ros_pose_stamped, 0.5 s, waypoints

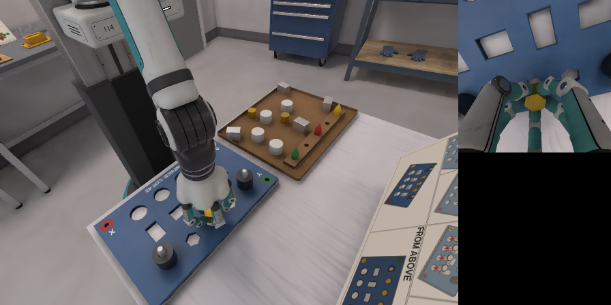R 635 -181 55, 0 -1 -100, 95 32 0, 22, tips 0 -18 146, 17 -5 145, 11 15 145, -11 16 146, -19 -6 146. Camera 874 -326 513, -51 48 -71, 74 67 -8
pose: {position: {x: 0.6345, y: -0.1813, z: 0.0552}, orientation: {x: 0.584, y: 0.812, z: -0.003, w: 0.000}}
gripper: {position: 0.0221}
thumb: {thumb_x: 0.0000, thumb_y: -0.0182, thumb_z: 0.1456}
index: {index_x: 0.0175, index_y: -0.0055, index_z: 0.1455}
middle: {middle_x: 0.0114, middle_y: 0.0154, middle_z: 0.1453}
ring: {ring_x: -0.0112, ring_y: 0.0164, ring_z: 0.1459}
little: {little_x: -0.0187, little_y: -0.0060, little_z: 0.1460}

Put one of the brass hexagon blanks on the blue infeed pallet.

pose: {position: {x: 0.6334, y: -0.1814, z: 0.0492}, orientation: {x: 0.591, y: 0.806, z: -0.004, w: 0.000}}
gripper: {position: 0.0072}
thumb: {thumb_x: 0.0000, thumb_y: 0.0040, thumb_z: 0.1316}
index: {index_x: -0.0133, index_y: 0.0041, index_z: 0.1220}
middle: {middle_x: -0.0081, middle_y: -0.0097, middle_z: 0.1233}
ring: {ring_x: 0.0058, ring_y: -0.0127, ring_z: 0.1219}
little: {little_x: 0.0133, little_y: 0.0045, little_z: 0.1218}
